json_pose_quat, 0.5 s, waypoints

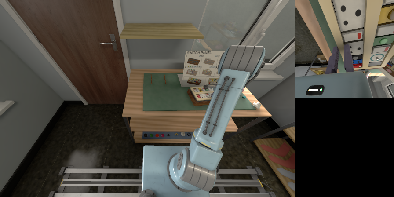R 506 -293 82, -1 1 -100, 99 15 -1, 15. Base. Camera 17 186 636, 64 1 -77, 2 -100 0
{"arm": {"position": [0.506, -0.293, 0.082], "rotation": [0.008, -0.653, -0.757, -0.001], "gripper": 0.015}, "base": [0.000, 0.000, 0.000]}

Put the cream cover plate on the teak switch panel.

{"arm": {"position": [0.506, -0.293, 0.083], "rotation": [0.005, -0.657, -0.753, -0.003], "gripper": 0.030}}
